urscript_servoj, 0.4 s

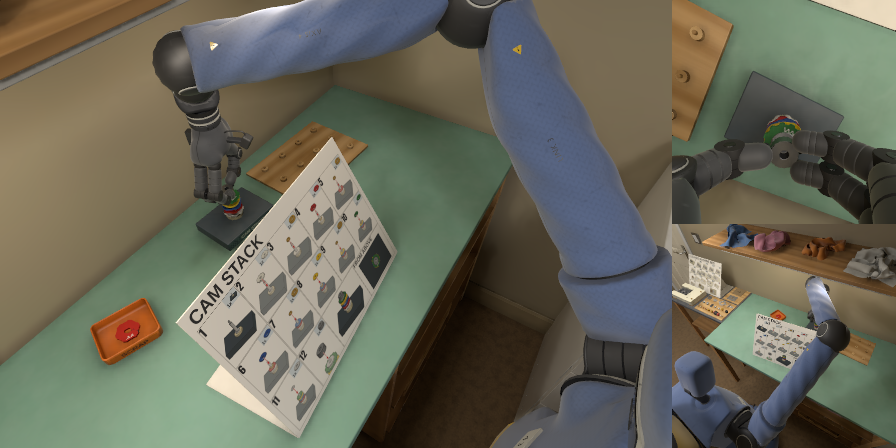R joints 135 14 -134 80 -68 48 33, 868 -114 104, -1 0 -100, -44 90 1, 16, tips 0 -22 158, 15 17 160, -15 17 160. Torso joints 335. Base. Camera 245 228 738, 44 -49 -75, -77 -64 -3
servoj([2.3587, 0.2368, -2.3381, 1.4025, -1.1901, 0.8365, 0.5744])
rq_move(228)
set_thumb([0.000, -0.022, 0.158])
set_index([0.015, 0.017, 0.160])
set_middle([-0.015, 0.017, 0.160])
set_torso([0.335])
set_base([0.000, 0.000, 0.0000])

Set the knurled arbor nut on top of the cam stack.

servoj([2.3453, 0.2503, -2.3101, 1.4052, -1.2149, 0.8091, 0.6919])
rq_move(252)
set_thumb([0.000, -0.018, 0.157])
set_index([0.015, 0.011, 0.157])
set_middle([-0.015, 0.011, 0.157])
